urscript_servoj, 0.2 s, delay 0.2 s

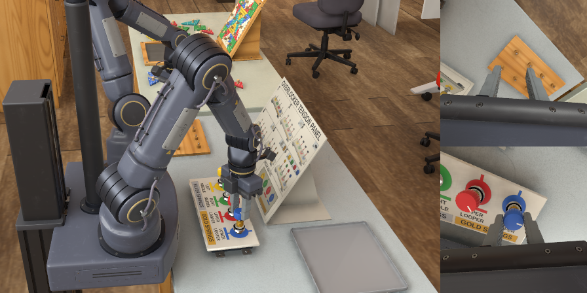R joints -29 33 -1 123 -29 38 -158, 336 -59 956, 0 0 -100, 52 -86 0, 31. L joints 12 -15 -30 127 -27 56 13, 201 419 1041, 0 0 -100, -66 76 0, 39. Torso joints 578. Base. Camera 118 -1280 1839, 12 87 -49, 99 -12 1
servoj([-0.5085, 0.5778, -0.0114, 2.1389, -0.4987, 0.6594, -2.7525]) # right
rq_move(184) # right
servoj([0.2075, -0.2615, -0.5252, 2.2124, -0.4780, 0.9693, 0.2191]) # left
rq_move(164) # left
set_torso([0.578])
set_base([0.000, 0.000, 0.0000])

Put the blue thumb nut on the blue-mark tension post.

servoj([-0.5073, 0.5855, -0.0149, 2.1420, -0.5036, 0.6479, -2.7488]) # right
rq_move(205) # right
set_base([0.000, 0.000, -0.0001])
